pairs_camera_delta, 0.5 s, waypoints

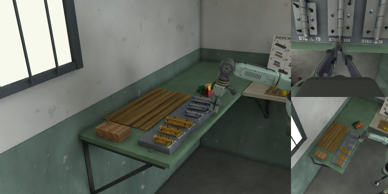R 369 57 1677, -15 86 50, 53 -36 77, 11. Base. Camera 768, -6 -92 -38

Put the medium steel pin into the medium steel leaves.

position x=-3 y=-1 z=+2 rotation rx=+0.3 ry=+0.6 rz=+0.9 grip=+15 | base forward=+0 left=+0 turn_left=+0.0
